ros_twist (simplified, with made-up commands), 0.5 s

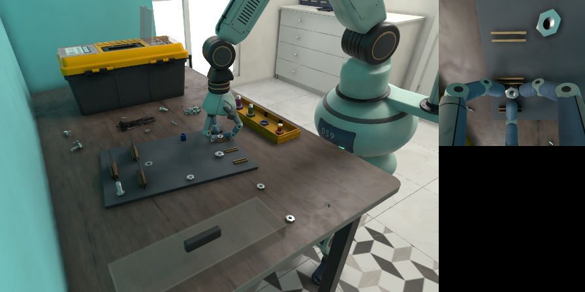R 425 -124 15, 0 -1 -100, 75 -67 0, 26, tips 0 -21 133, 18 11 132, -18 10 133. Base. Camera 835 505 453, -46 -71 -53, -83 55 -1

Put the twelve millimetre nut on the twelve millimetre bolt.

twist: {linear: {x: 0.000, y: 0.000, z: 0.000}, angular: {x: 0.00, y: 0.00, z: 0.00}}
gripper: {position: 0.014}
thumb: {thumb_x: 0.000, thumb_y: 0.004, thumb_z: -0.001}
index: {index_x: -0.004, index_y: -0.004, index_z: 0.000}
middle: {middle_x: 0.011, middle_y: -0.006, middle_z: -0.001}
cmd_vel: {linear: {x: 0.000, y: 0.000}, angular: {z: 0.000}}
